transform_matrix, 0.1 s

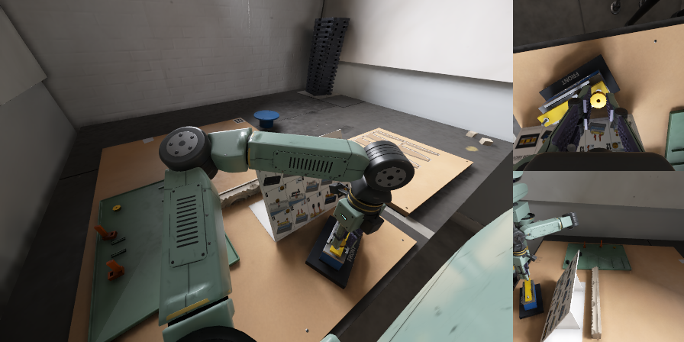R 328 -369 145, 0 0 -100, 15 99 0, 24. Base. Camera 230 -44 576, 67 -41 -62, -52 -86 0
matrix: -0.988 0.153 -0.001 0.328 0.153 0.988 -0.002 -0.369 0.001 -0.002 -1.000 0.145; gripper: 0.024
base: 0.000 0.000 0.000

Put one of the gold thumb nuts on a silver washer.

matrix: -0.988 0.153 -0.001 0.327 0.153 0.988 -0.003 -0.369 0.001 -0.003 -1.000 0.139; gripper: 0.013
